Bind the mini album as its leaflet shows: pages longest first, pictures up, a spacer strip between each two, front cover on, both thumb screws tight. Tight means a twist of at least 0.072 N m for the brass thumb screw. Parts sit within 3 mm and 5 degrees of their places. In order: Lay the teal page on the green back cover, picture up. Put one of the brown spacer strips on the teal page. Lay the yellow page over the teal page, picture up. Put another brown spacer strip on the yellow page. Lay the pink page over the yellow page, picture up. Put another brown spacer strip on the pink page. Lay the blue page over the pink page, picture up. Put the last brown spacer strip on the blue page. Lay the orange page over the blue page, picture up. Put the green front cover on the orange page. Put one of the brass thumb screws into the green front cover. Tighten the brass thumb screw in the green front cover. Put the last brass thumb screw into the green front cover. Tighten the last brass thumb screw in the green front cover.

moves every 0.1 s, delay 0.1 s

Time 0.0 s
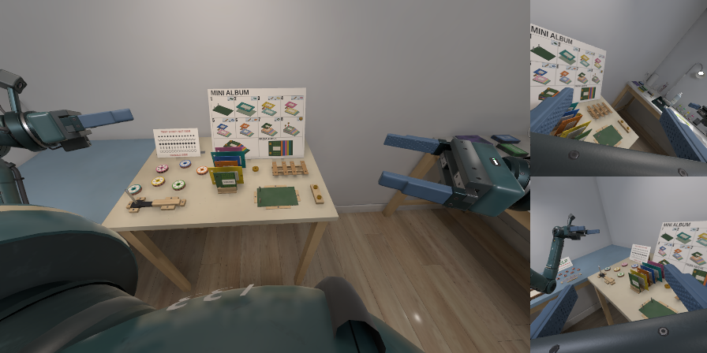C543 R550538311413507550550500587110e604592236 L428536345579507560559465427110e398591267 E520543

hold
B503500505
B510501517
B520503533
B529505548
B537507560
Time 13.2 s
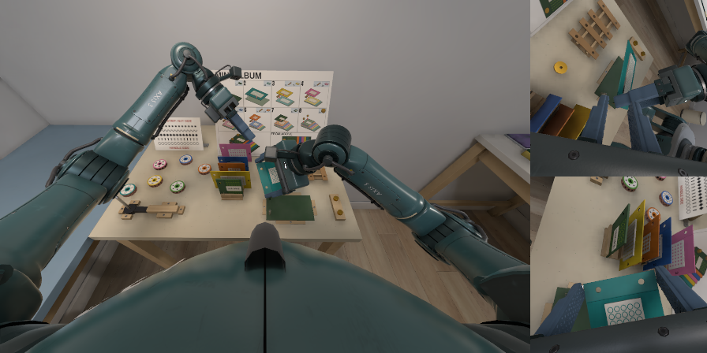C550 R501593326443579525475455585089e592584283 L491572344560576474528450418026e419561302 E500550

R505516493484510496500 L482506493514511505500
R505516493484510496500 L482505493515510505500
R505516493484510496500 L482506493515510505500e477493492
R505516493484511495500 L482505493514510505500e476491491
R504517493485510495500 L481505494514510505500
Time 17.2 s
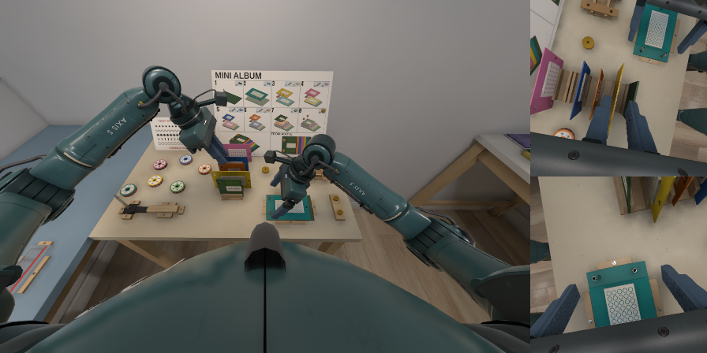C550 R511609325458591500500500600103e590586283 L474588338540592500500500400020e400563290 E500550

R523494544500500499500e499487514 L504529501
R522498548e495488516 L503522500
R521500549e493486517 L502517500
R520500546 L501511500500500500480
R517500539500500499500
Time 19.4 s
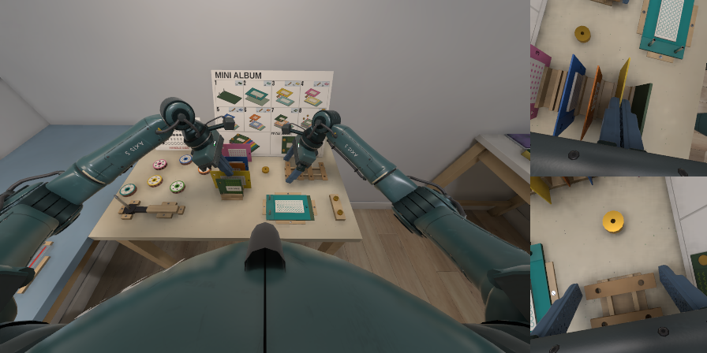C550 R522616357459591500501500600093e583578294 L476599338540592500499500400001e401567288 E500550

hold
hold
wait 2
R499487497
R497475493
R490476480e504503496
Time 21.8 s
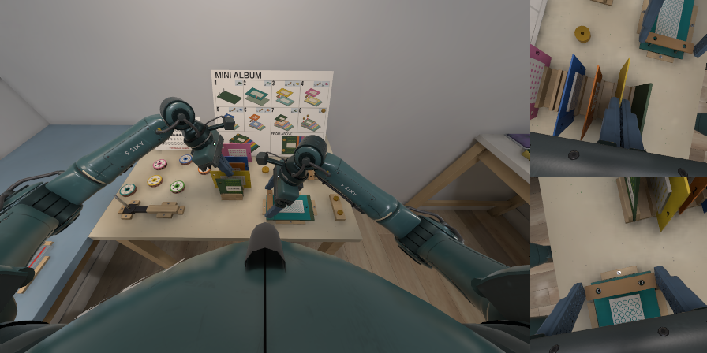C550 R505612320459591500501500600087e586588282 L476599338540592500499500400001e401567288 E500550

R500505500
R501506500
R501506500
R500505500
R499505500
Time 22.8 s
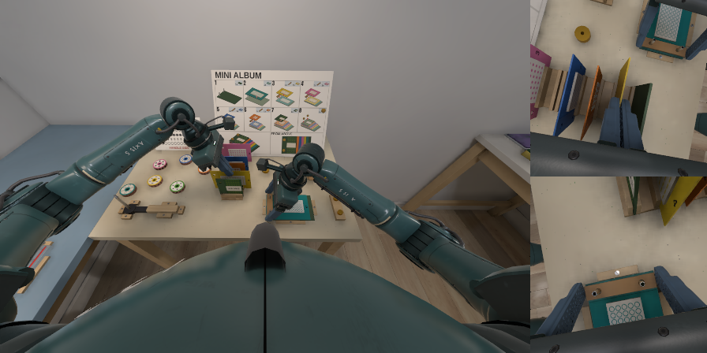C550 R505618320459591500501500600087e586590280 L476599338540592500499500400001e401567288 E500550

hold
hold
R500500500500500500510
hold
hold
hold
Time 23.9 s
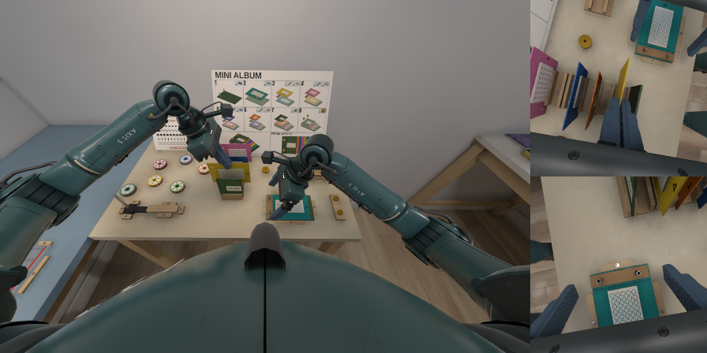C550 R508607321458591503498495600107e590586282 L476585338540592500500500400001e401562291 E500550

R501474504513492504500 L512466503490494498500
R499477504514491504500e506497500 L519480504486491497500
R499478505514490504500 L521491505485490496500
R498478505514491504500 L521498505484490496500
R498478505514491504500 L521500505484490496500
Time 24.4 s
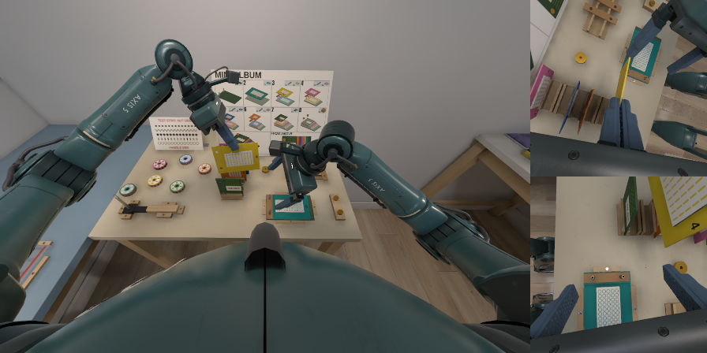C550 R508594323450585518483470594107e594583283 L485575340546588485514476404001e411558299 E500550

R499478504514491504500 L521501504485490496500
R499478504514491504500 L521501505485490496500
R498478504514491504500 L521500505485490496500
R498478504514490504500 L521500505485490495500
R498477503514490504500 L521500506485490495500
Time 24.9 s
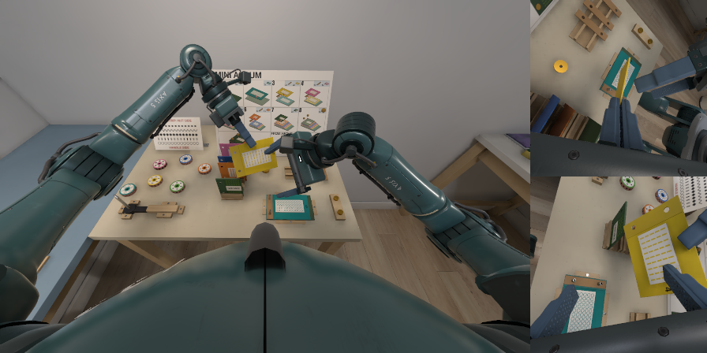C550 R507582325440574529471446579107e598580282 L496575342556577471527449418001e421559303 E500550

R498477503515491504500 L521500506485490496500
R496481506513492504500 L520499505486490497500
R490488509509494503500 L517499505488492497500
R489494509505496502500 L512500504491494497500
R494498504
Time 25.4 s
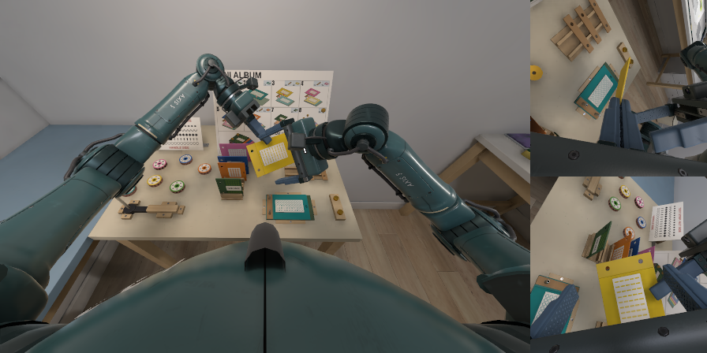C550 R504574329432564535465430562107e599579284 L505575345566566463535430438001e429560305 E500550

R499500501501500500500
hold
hold
R491508505499499500492
R483516509498498500500
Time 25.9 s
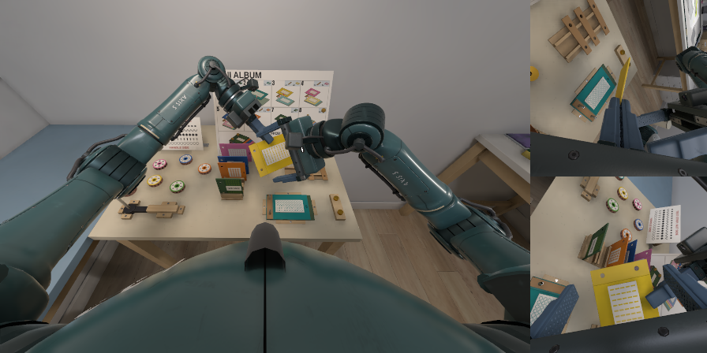C550 R502575330431564534465429561103e597579284 L506575345566565463535429439001e429560305 E500550

R482517510498498500500 L500500500
R487513507
R494506503
hold
R500500500
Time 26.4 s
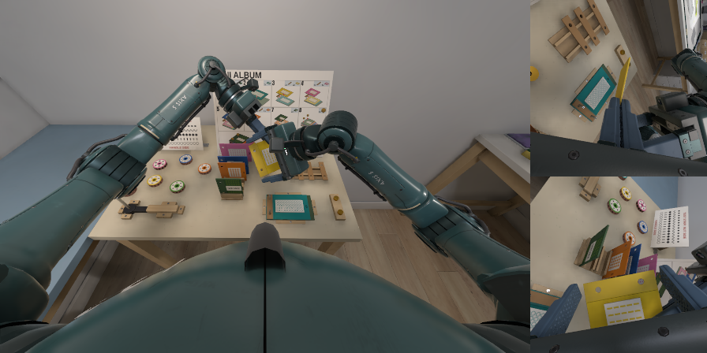C550 R497580333431565532464430562099e593581285 L506575345566565463535429438001e429560305 E500550

R500500500500500500485
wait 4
R500500500500500500494
hold
hold
L500500500500500500515
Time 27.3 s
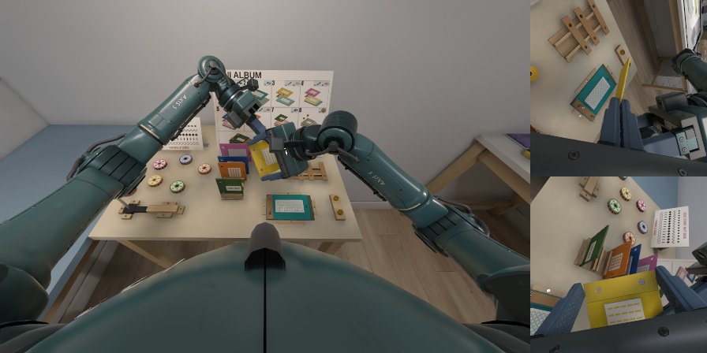C550 R497580333431565532464431562089e593581285 L506575345566565463535429438001e429560305 E500550

hold
hold
hold
R503505497498501500500 L494495503500500500510
R507515490496503499500e504508488 L485487509501501500500
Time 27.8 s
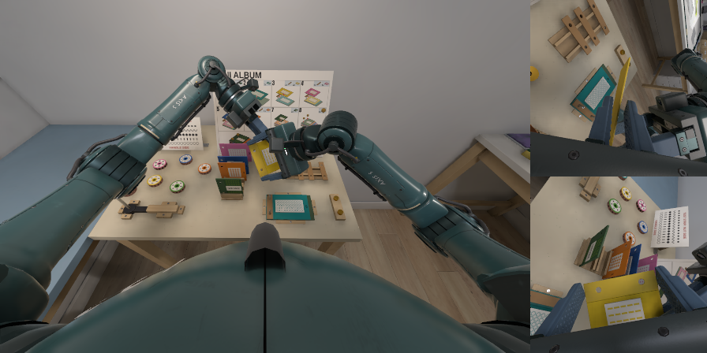C550 R497581332431565532464431563089e593582285 L505574345566565463535429438024e429560305 E500550

R509521487492506498500 L477486514505503501500
R507520489488508496500 L475493516511506502500
R505518492485510495500 L475501516514508502500
R504517493484511495500 L477504516515509502500
R505517494484511496500 L479505515516510503500
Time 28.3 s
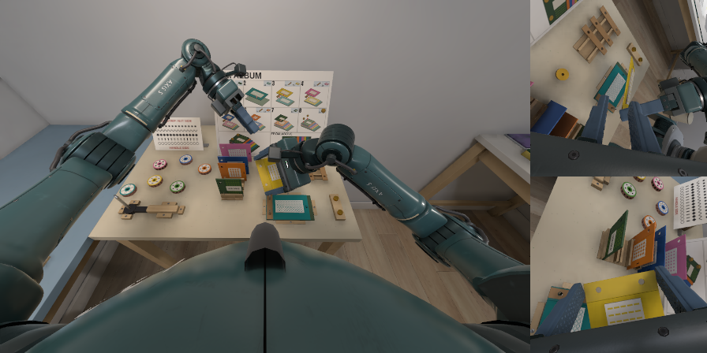C550 R500592327440576526471449581089e592585282 L493572353561573469529443423026e426553306 E500550

R505516494484511495500 L480505514516509503500
R505516493484511495500 L480506514516509503500
R504516493484510495500 L481506515516509502500
R505516493484510496500 L481505515516509502500
R505516493484511496500 L480505515515509503500
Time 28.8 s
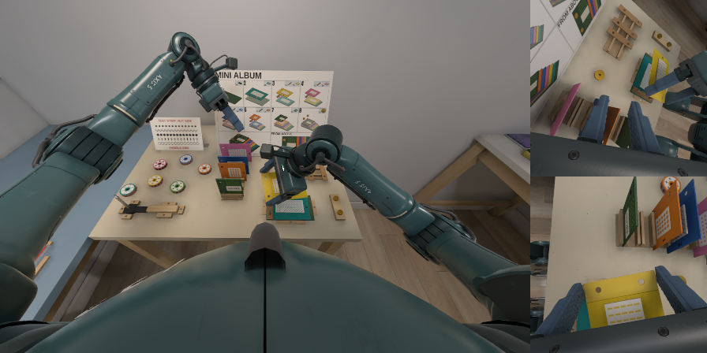C550 R503600323451586513486478596089e589586283 L482575361553583482516470406026e421550306 E500550

R504517493485511495500 L480505515515509503500
R504519493485510495500 L480505515516509502500
R503520495489507497500 L482505514515508502500
R501519497494504499500e497508493 L484504513512507502500
R501514500 L490503509509505502500
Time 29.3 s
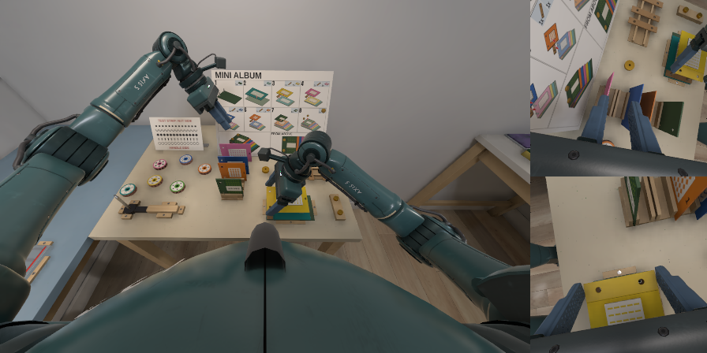C550 R505610320457591500500500600089e586589282 L472577369548588497501496400026e416550304 E500550

R500507500 L495501504
hold
L500500500
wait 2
R500501501
R500503501
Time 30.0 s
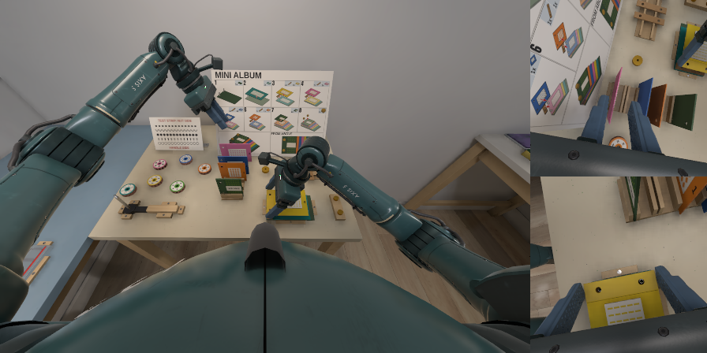C550 R505612320457590500501500600089e586589281 L471577370547589500500500400026e415550304 E500550

R500504500
R500505499
R500505500
R500505500
R500505500
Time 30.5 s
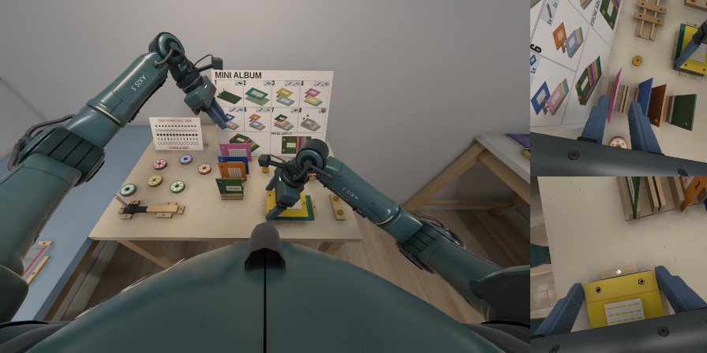C550 R505614320457590500501500600089e586590280 L471577370547588500500500400026e415550304 E500550

R500505500
R500505500
R500505500
R500505500
R500504500
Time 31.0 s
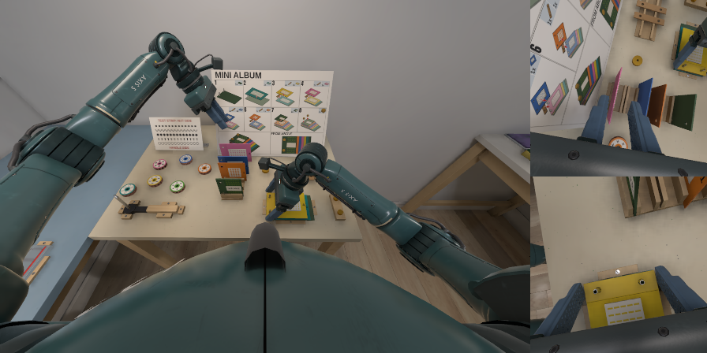C550 R505617320457590500501500600089e586591279 L471577370547588500500500400026e415550304 E500550

hold
hold
hold
R500500500500500500510
R500500500500500500507
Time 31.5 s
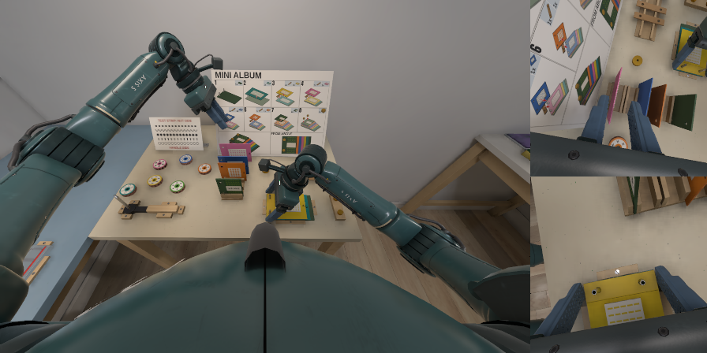C550 R505618320457590500501500600093e586591279 L471577370547588500500500400026e415550304 E500550

hold
hold
R503493500500500500507 L502506500500500500494
R509481500 L506517500
R517475506 L510528500
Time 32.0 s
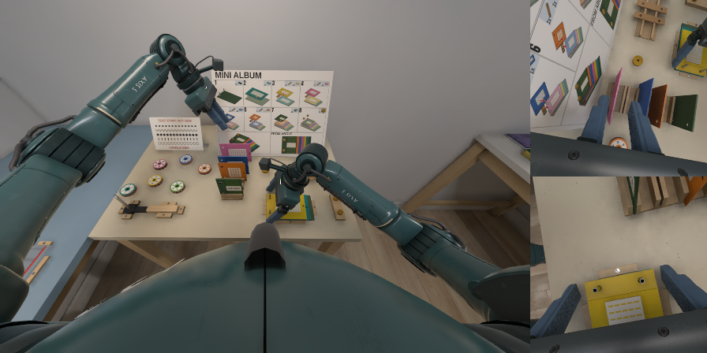C550 R507614320457590500501500600103e588589280 L472580370547588500500500400020e416551304 E500550

R523479517 L512534500
R527487528 L511535500
R529494535 L508530500
R529499537e505490507 L505523500
R529500538e502490508 L503517500
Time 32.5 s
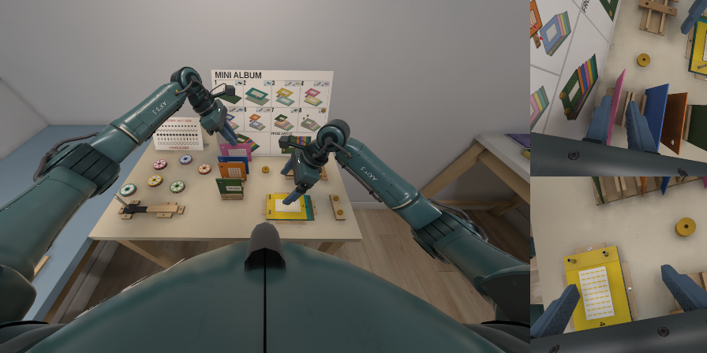C550 R521608335457590500501500600103e593583284 L477596369547588500500500400020e418558303 E500550

R528500538e501489510 L502511500500500500480e504508498
R528500538
R526500535
R523499531501500499500
R516500522 L500500500
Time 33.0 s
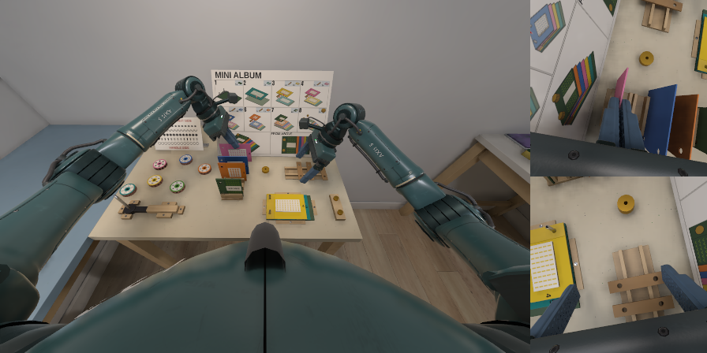C550 R535607354457590500501500600103e593576290 L477599370547588500500500400001e420560302 E500550

R508500510
hold
hold
hold
hold
R495511500500500500494
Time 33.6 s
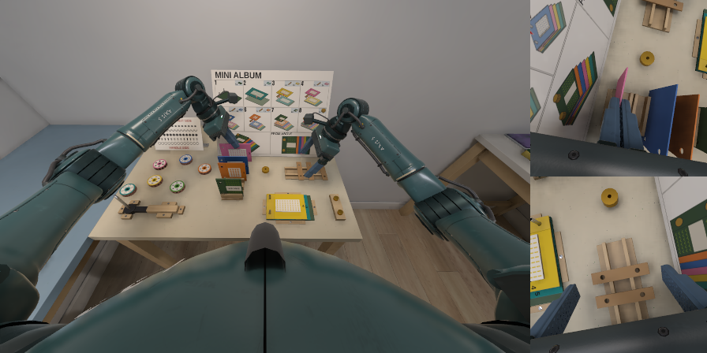C550 R537607356458591500501500600103e592575291 L477599370547588500499501400001e419560302 E500550

R491521501
R490522500
R492515500
R496508500
R499503500
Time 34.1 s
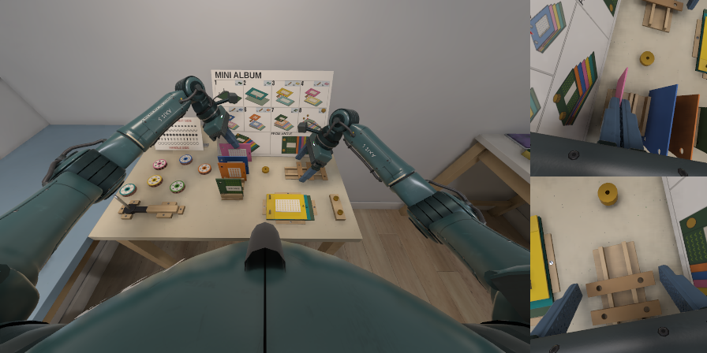C550 R533616356458591500500500600097e590578290 L477599370547588500499501400001e419560302 E500550

hold
R500500500500500500484
hold
hold
hold
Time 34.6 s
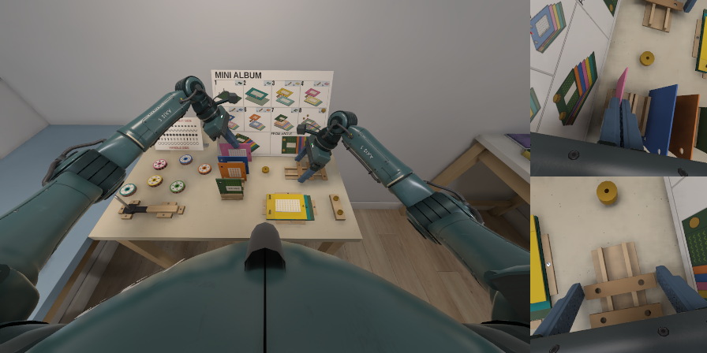C550 R533616356458591500501500600088e590578290 L477599370547588500499501400001e419560302 E500550

hold
hold
R498485497
R494473492
R484477479e502503496
R474489465e500512490
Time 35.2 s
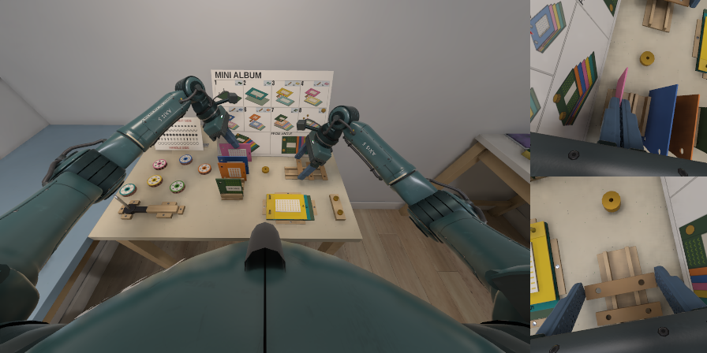C550 R531609354458591501501499600087e590577290 L477599370547588500499501400001e419560302 E500550

R468496458
R467498458
R467499458
R468498458
R469501460
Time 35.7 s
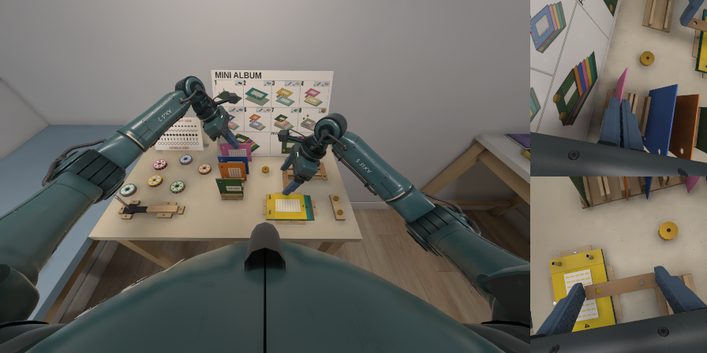C550 R514607332458591501501499600087e589584285 L477599370547588500499501400001e419560302 E500550

R473504465e488514492
R483510478
R493513492
R499510499
hold
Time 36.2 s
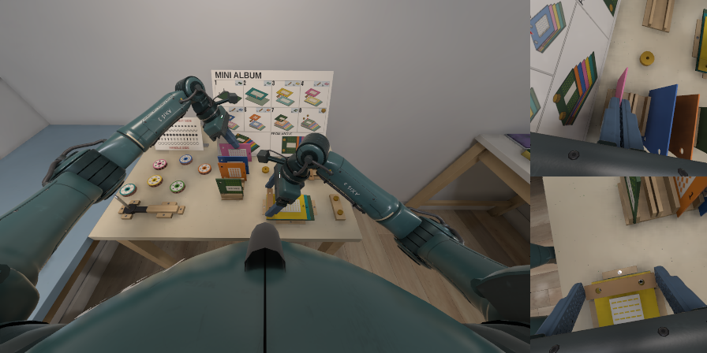C550 R505611320458591500500500600087e586589282 L477599370547588500499501400001e419560302 E500550

hold
hold
hold
R500501501
R500502501
R500504500
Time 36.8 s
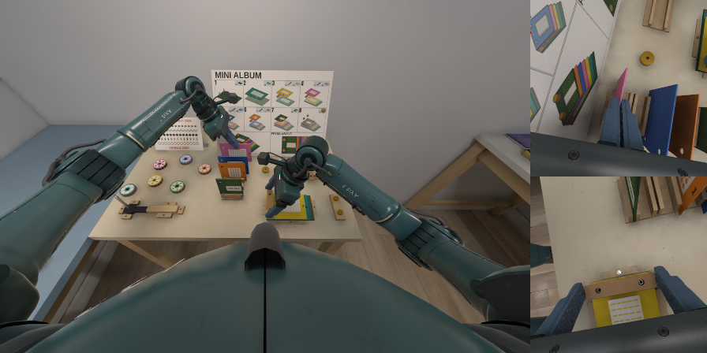C550 R505612320458591500500500600087e586589281 L477599370547588500499501400001e419560302 E500550

R500505499
R501505500
R501505500
R500505500
R500506500
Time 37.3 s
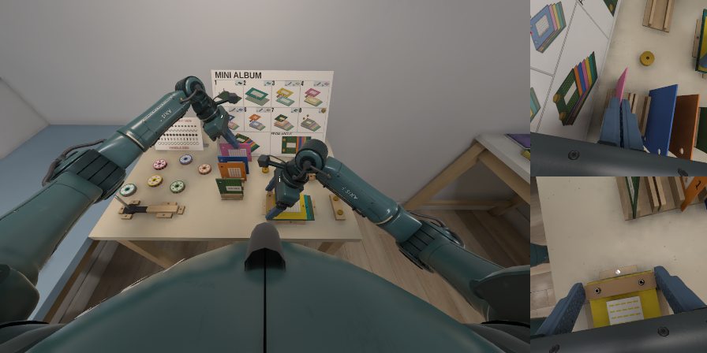C550 R505615320458591500500500600087e586590280 L477599370547588500499501400001e419560302 E500550

R500505500
R500504499
hold
hold
hold
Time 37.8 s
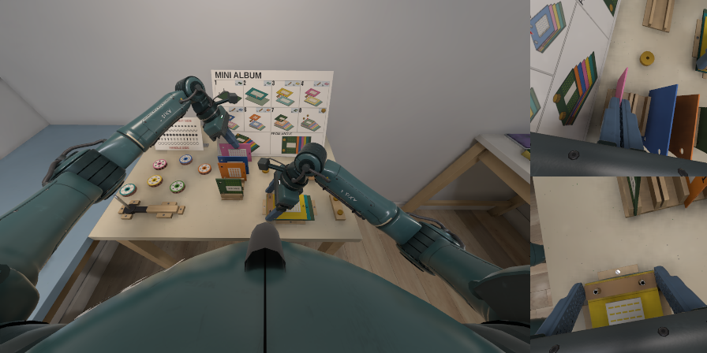C550 R505616320458591500500500600087e586590280 L477599370547588500499501400001e419560302 E500550

R500500500500500500510
hold
hold
hold
R503493500500500500510 L500492499
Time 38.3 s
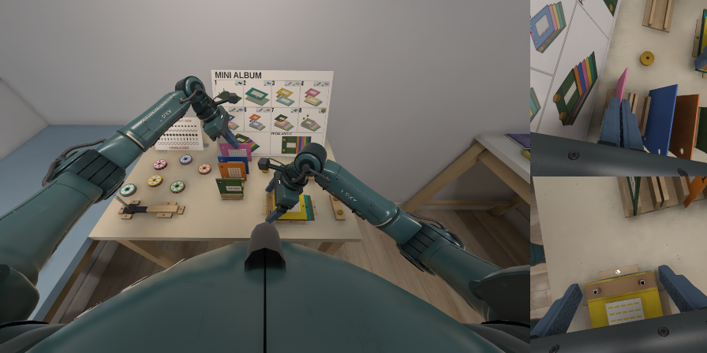C550 R505616320458591500500500600097e586590280 L477599370547588500499501400001e419560302 E500550

R508481500 L500477499
R511472501504498501500 L500460499
R508469503509495502500 L500451499
R504471504512492503500 L504454496496498499500
R501475504513491504500 L512466489490494497500
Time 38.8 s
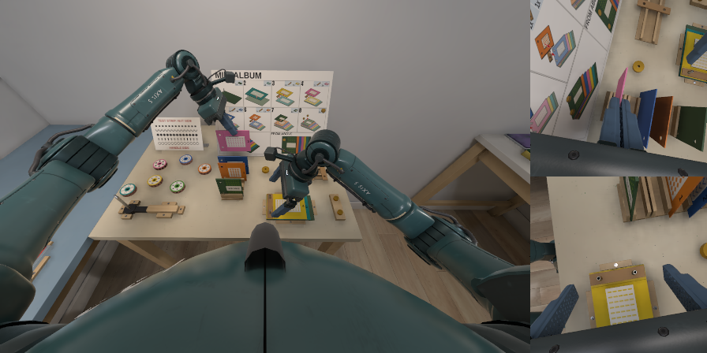C550 R508603321455589507494489599107e591586282 L478580369547588499501498400001e419552305 E500550

R499478505514491504500e506497499 L518480484486491496500
R499479505514491504500 L520491482484490496500
R499479504514491503500 L520498482484490496500
R499478504514491503500 L520501482484490496500
R498477504514491504500 L520500482484490496500
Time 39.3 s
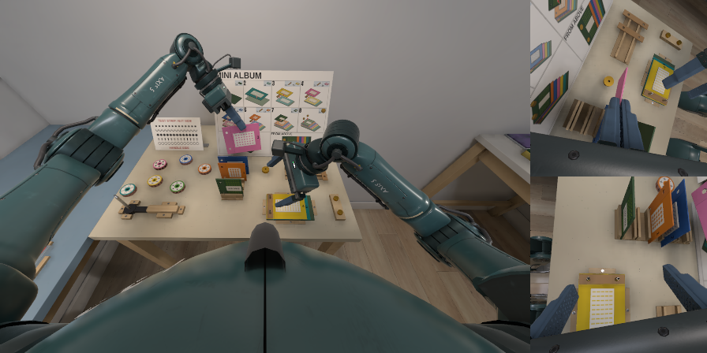C550 R508592324447582521479463591107e595583282 L488575360555582484517471406001e423553306 E500550

R499478504514491504500 L520500483485491496500
R499478504513491504500 L520500483485491496500
R499478504513491504500 L520500483484490495500
R499478504514491504500 L520500483484490495500
R498478503514491504500 L520500483485490496500
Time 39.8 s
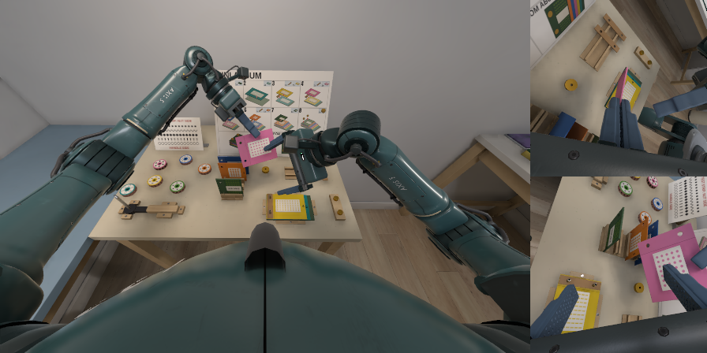C550 R507580326437571531469440574107e599581282 L499575351565571473529444423001e425559305 E500550

R496481505512492503500 L519500484486491496500
R491487509509494502500 L516500487487492497500
R489494509506497502500 L511500491491494498500
R494498505503499501500
R499500501 L501499499499499499500
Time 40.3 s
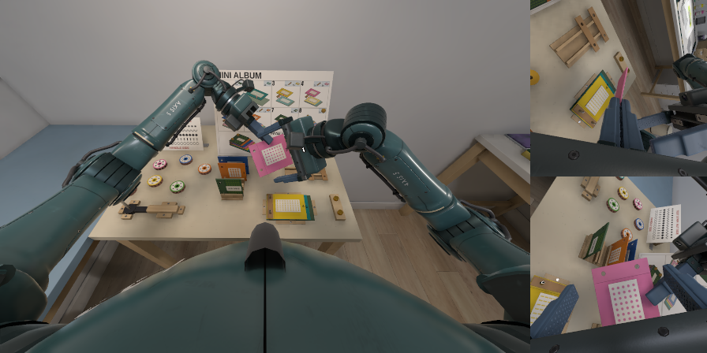C550 R504574329432564535465429561107e598580283 L506575345572563469535429439001e426564303 E500550

hold
hold
R491509504498498500492
R483516508496497500500
R482516509
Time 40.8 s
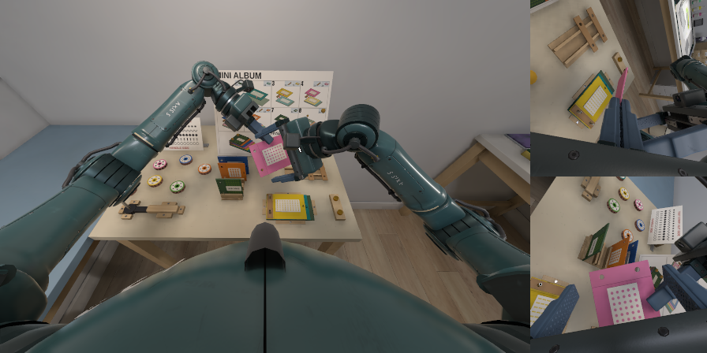C550 R500577331431565532464431562099e595581284 L506575345572562469535429439001e426564303 E500550

R486512506
R493507503
hold
hold
R500500500500500500484
hold
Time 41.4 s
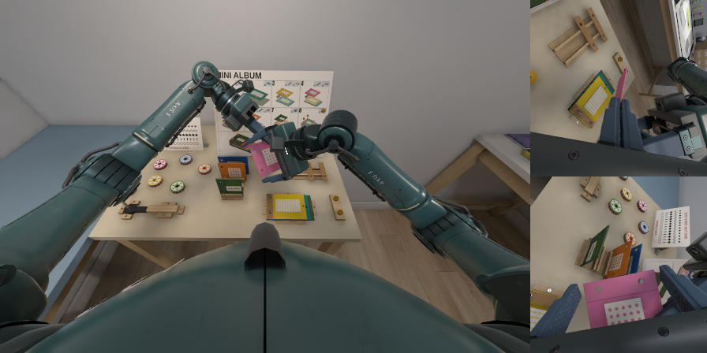C550 R497581333431565531463431563099e592582285 L506575345572562469535429439001e426564303 E500550

hold
hold
hold
hold
L500501500500500500515
hold
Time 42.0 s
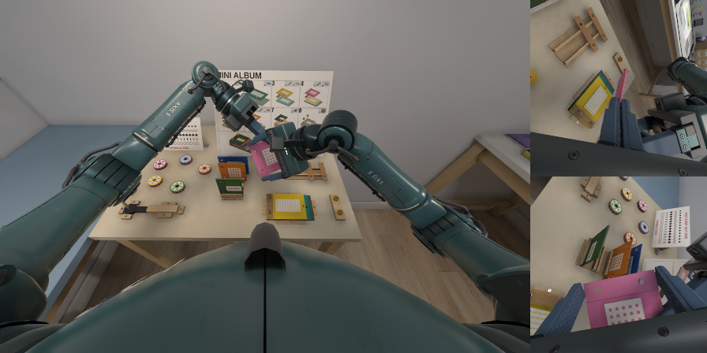C550 R497581333431565531463431563089e592582285 L506575345572562469535429439001e426564303 E500550

hold
hold
hold
hold
R503505496498501499500e500505496 L494495502501501501510
R507515489496503499500 L483487507502502501500
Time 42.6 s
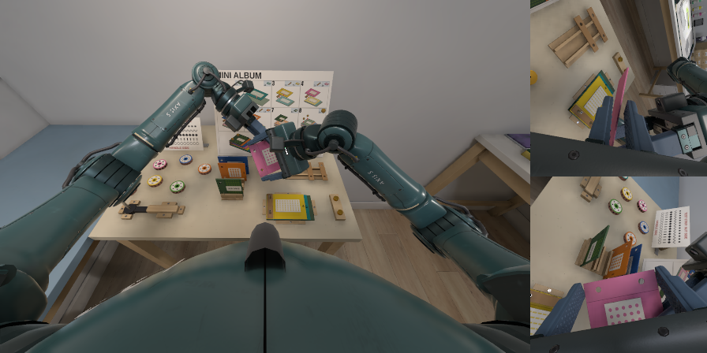C550 R497581332431566531463432564089e592583285 L505575345571563469535430438024e425563303 E500550

R508521487492505498500 L475486509505503501500
R507521489488508496500 L474493507510507503500
R505518492485510495500 L476500506514509505500
R505517493484511495500 L479504505515510505500
R505517494484511495500 L481506504515510505500
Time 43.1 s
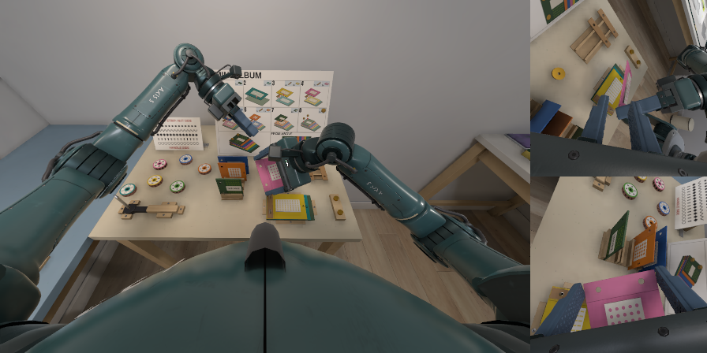C550 R501591327440576525471450582089e592585282 L493572349564572473530444423026e420558303 E500550

R505516494485511495500 L481506504515510505500e492499497
R505516494485511495500 L481505504515510505500
R505516493484511495500 L481505504515510505500
R504516493484511496500 L481505504515510504500
R504516493485511496500 L481505505515510504500
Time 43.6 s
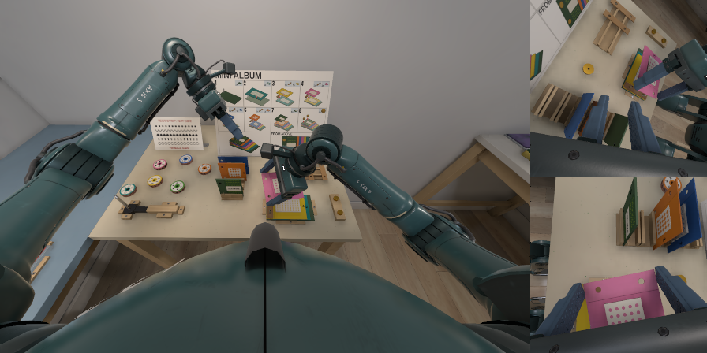C550 R503600323451586513486478597089e588586283 L482575351553583484518471406026e414557301 E500550

R504518493485511495500 L482506505515510505500
R504520493486510495500 L482505504515510505500
R503520495489507497500 L483504504513509505500
R502519498494504498500e497508493 L484504504512508504500
R501514499 L489503503508506503500
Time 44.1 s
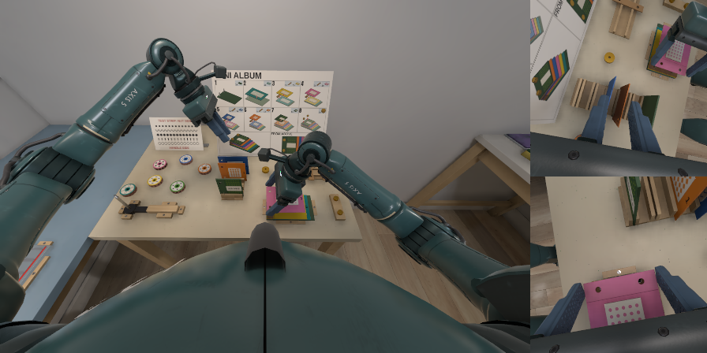C550 R505610320458591500500500600089e586589282 L473577353544590498502497400026e408556298 E500550

R500507500 L495501501504503501500
hold
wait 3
R500500500
R500502500
R500504500
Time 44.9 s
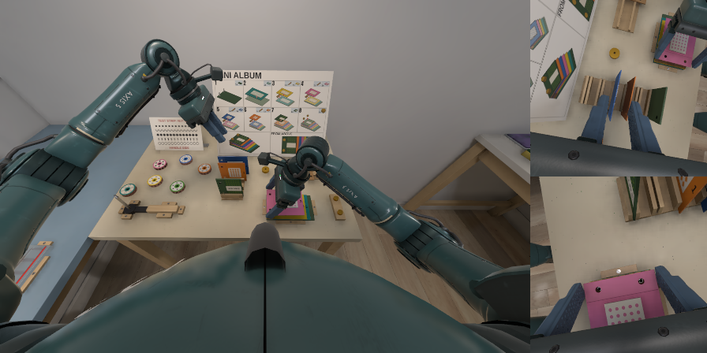C550 R505612320458591501501500600089e585590281 L472577354543590500499500400026e407556297 E500550

R500505500
R500505500
R500505500
R500505500
R500505500
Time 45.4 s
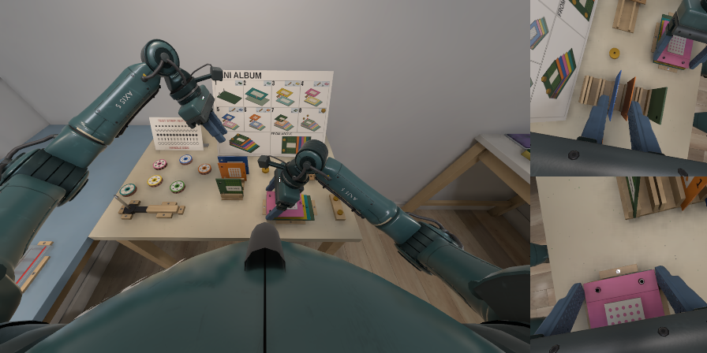C550 R505615320458591500501500600089e586591280 L472577354543590500499500400026e407556297 E500550

R500505500
R500504500
hold
hold
hold
R500500500500500500510
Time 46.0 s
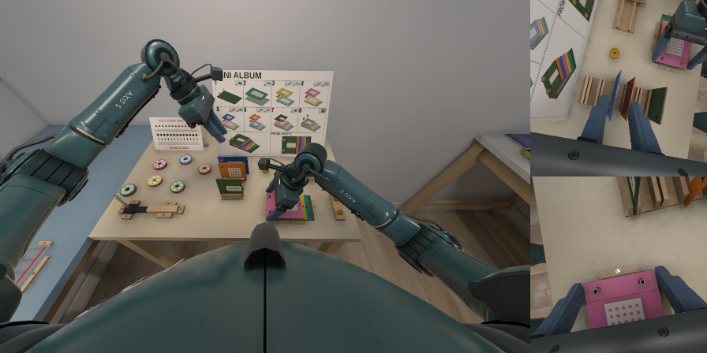C550 R505616320458591500501500600089e586591279 L472577354543590500499500400026e407556298 E500550

R500500500500500500507
hold
hold
R504493500500500500507 L502507500500500500494
R510480501 L507517500
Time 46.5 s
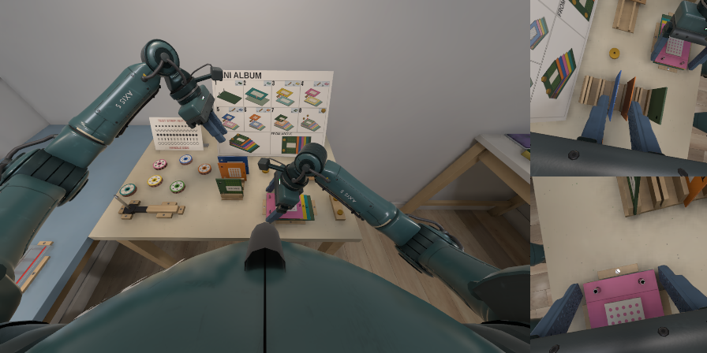C550 R505616320458591500501500600096e586591279 L472577354543590500499500400026e407556297 E500550

R520476509 L511528500
R529483521500500501500 L513534500
R536492530 L512535500
R537497535 L510530500
R537499536e510489504 L506523500
